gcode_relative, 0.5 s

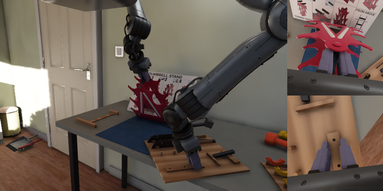R 171 -329 23, 29 -29 -91, -70 -71 0, 23. L 364 14 265, 64 5 -77, 8 -100 0, 15. Base. Camera -415 -477 400, 82 52 -24, 54 -84 4

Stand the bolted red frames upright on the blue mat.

T1 G91 G1 X8.9 Y15.2 Z0.0 A0.3 B0.0 C-20.7 S0.2
T2 G91 G1 X0.0 Y0.0 Z0.0 A0.0 B0.0 C0.0 S0.0
